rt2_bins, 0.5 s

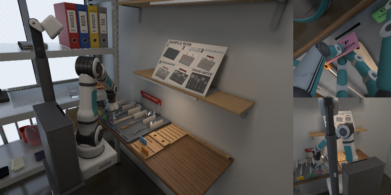R 344 261 64, 0 -1 -100, 100 0 0, 2, tips 0 -8 146, 99 -32 140, 6 8 147, -5 7 148, -89 -29 145. Base. Camera -200 -707 748, 62 67 -41, 75 -66 6

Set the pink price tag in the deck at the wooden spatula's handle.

0 130 139 122 128 128 128 255 128 128 128 128 128 128 128 128 128 128 128 128 128 128 128 128 128 128
